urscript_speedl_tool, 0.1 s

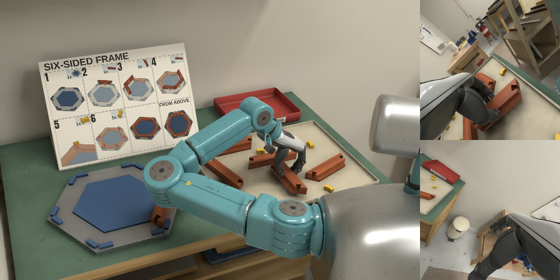R 747 592 1044, 0 100 0, -3 0 100, 96, tips 15 -12 123, 21 106 124, 4 106 125. L 231 846 1119, 0 100 0, -92 0 -38, 23, tips 15 -28 124, 21 -66 125, 4 -67 125. Base. Camera 891, 1 56 83, 100 -3 0

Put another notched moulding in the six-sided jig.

speedl(in_tool([0.000, 0.000, 0.000, 0.00, 0.00, 0.00]), a=5) # right
rq_move(0) # right
set_thumb([0.000, 0.000, 0.000]) # right
set_index([0.000, 0.000, 0.000]) # right
set_middle([0.000, 0.000, 0.000]) # right
speedl(in_tool([-0.061, 0.134, -0.085, -0.04, -0.01, -0.25]), a=5) # left
rq_move(233) # left
set_thumb([0.000, 0.000, 0.000]) # left
set_index([0.000, 0.000, 0.000]) # left
set_middle([0.000, 0.000, 0.000]) # left
set_base([0.000, 0.000, 0.00])
